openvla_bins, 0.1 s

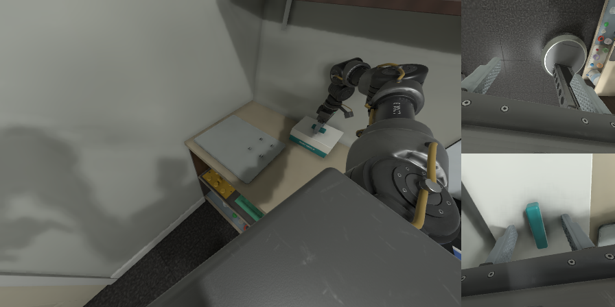R 465 -135 808, 0 64 76, -70 55 -46, 70. L -467 236 146, 0 64 77, 83 -43 36, 110. Base. Head -34 50. Camera 632, 0 -64 -77

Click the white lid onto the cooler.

128 126 125 128 128 128 161 128 128 128 128 128 128 255 128 128 128 128 128
